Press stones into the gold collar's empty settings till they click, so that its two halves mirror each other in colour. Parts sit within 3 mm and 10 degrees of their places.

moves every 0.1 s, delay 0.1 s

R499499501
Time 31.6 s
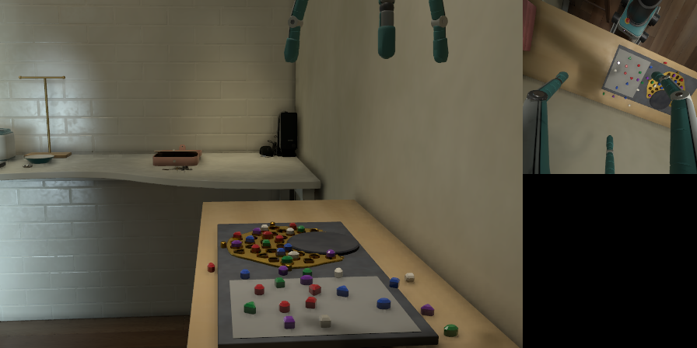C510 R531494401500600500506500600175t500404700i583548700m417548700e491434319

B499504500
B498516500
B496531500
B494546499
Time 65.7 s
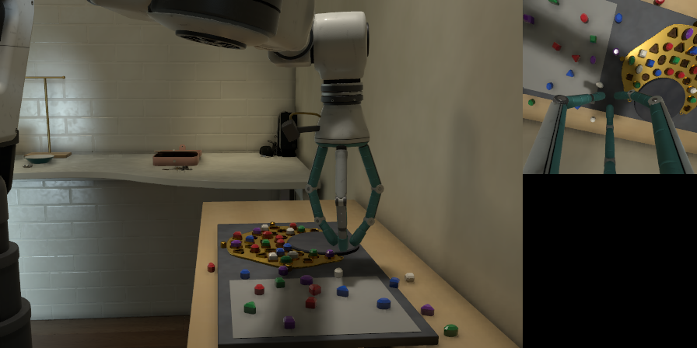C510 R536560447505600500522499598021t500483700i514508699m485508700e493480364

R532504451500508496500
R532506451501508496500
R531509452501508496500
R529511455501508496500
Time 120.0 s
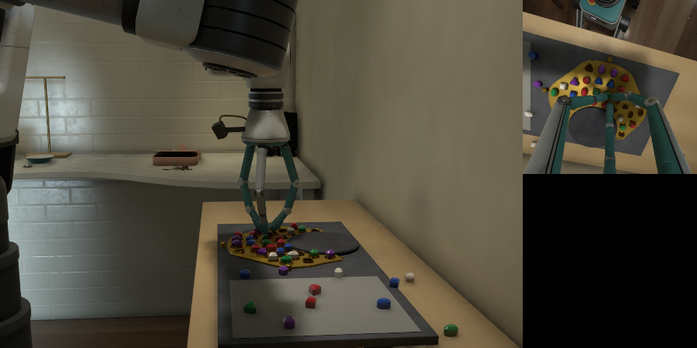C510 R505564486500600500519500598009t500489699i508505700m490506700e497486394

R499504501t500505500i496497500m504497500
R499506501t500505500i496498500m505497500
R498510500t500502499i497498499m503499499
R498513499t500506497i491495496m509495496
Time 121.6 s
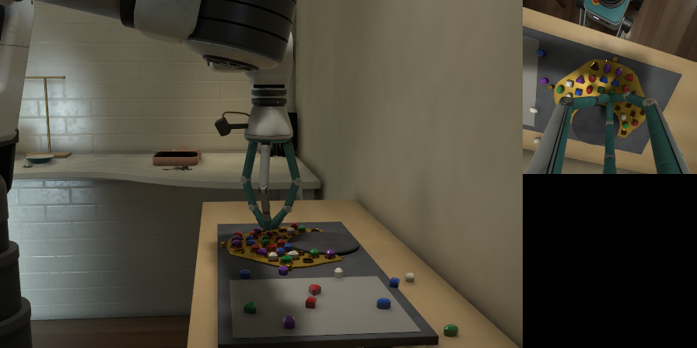C510 R507562481500600500513500599011t500488699i509506699m490506699e497483390

R531492450500480500500t500493500
R532496448500479500500t500498500
R533500448499479500500
R532503449499480500500
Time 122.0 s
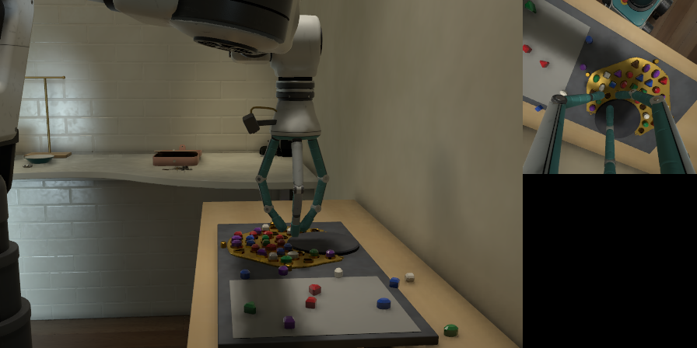C510 R518560463500600500490500599025t500481699i516510699m484509699e495480374

R531506451499480500500e492494465
R528508455500482500500e492495469
R522510465500485500500
R515510476500490500500
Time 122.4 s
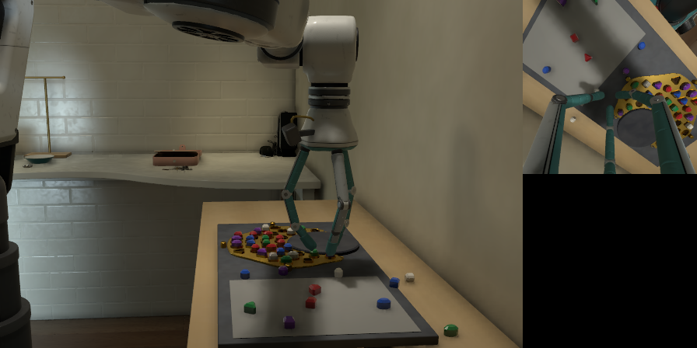C510 R528563448499600500469499595025t500481699i516510699m484509699e493479364

R508508487
R503504495499498499500
hold
hold
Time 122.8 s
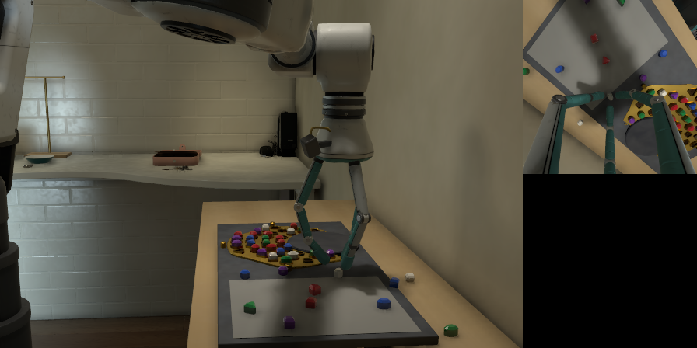C510 R531565444500600500464500593025t500481699i516510699m484509699e492479362

hold
R499504502500499500500t500501500i499499500m501499500
R499510503500498500500t500504499i496498499m504497499
R499512502t500502500i499499500m501499500
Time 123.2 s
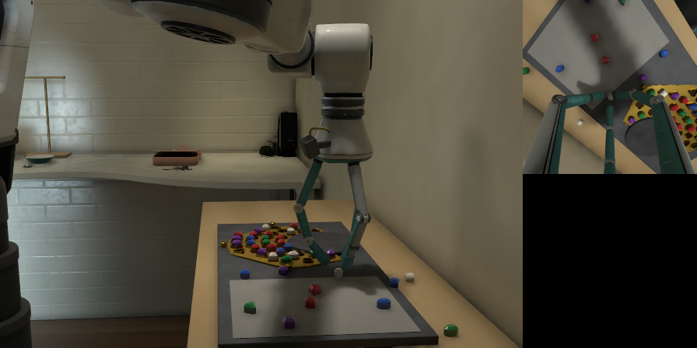C510 R531566444500600500463500593022t500483699i515509699m485508699e492480362

R499509502t500502499i497499499m503499499
R499505501t500502499i497498499m503499499
R499503501t500504501i497498501m503498501
Rt500502501
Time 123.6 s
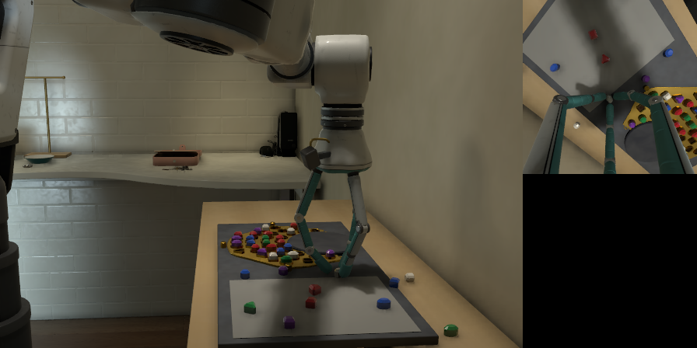C510 R531569445500600500462500593016t500485698i512507698m488507698e492481363

Rt500503501i498499501m502499501
Rt500505500i496498500m505498500
Rt500501500i499500500m505497500
Rt500503498i495497498m505497498
hold
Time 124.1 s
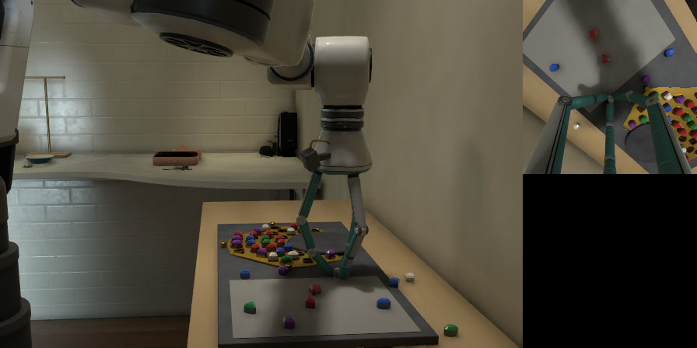C510 R531569445500600500463500593012t500488700i511507700m490506701e492482363

R499498500
R499494500m504498498
R499489501
R499485501
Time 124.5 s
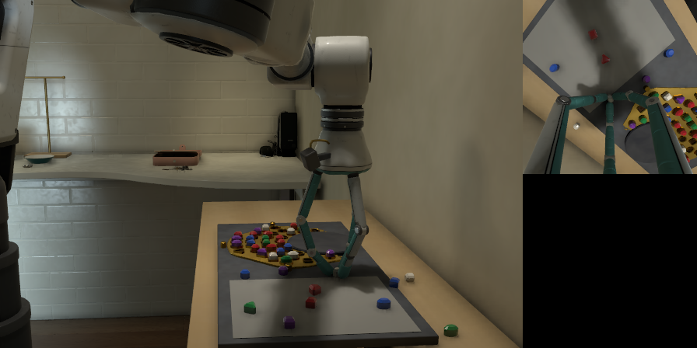C510 R531568444500600500463500593011t500488699i511506700m490505699e492481362

R498483504500504500500
R497484510500511500500
R494486519500518500500
R490488529500522500500
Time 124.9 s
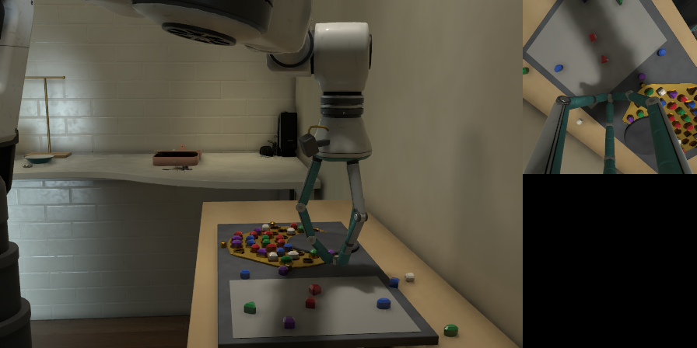C510 R530564445500600500467500594011t500488699i511506700m490505699e492479363

R488490536500523500500
R487492539500523500500e508500529
R487494540500523500500
R487495540500523500500
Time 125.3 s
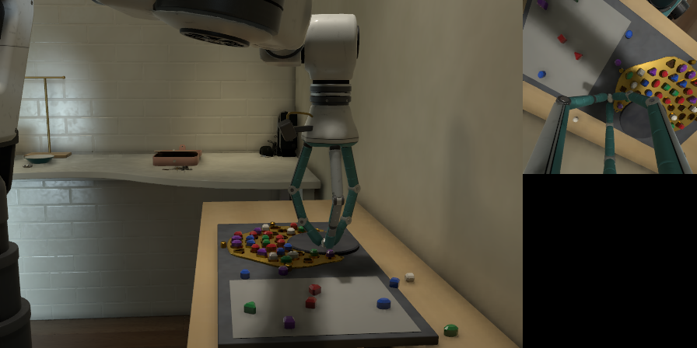C510 R527561456500600500492500600011t500488699i511506700m490505699e495480370

R487496540500524500500
R487497540500524500500
R487499540500523500500
R487500539500523500500
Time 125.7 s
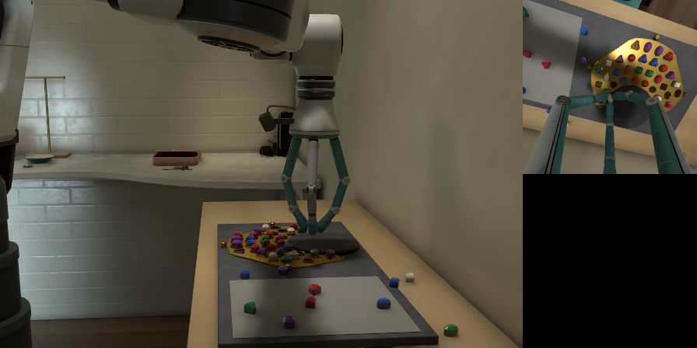C510 R522559471500600500523500597011t500488699i511506700m490505699e497481384

R487501539500523500500
R487501539500523499500e500505533
R487502540500523499500e499504535
R487504540500523499500e498505535
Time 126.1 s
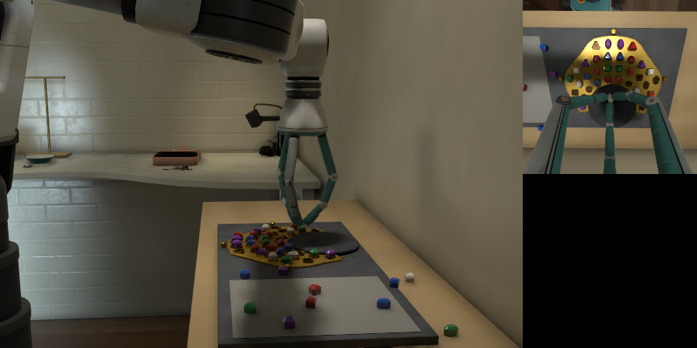C510 R518560484500600499549501587011t500488699i511506700m490505699e497483396

R487506539501524500500e497507535
R488507537501523500500e495509533
R489508531501523500500
R492508523500523500500
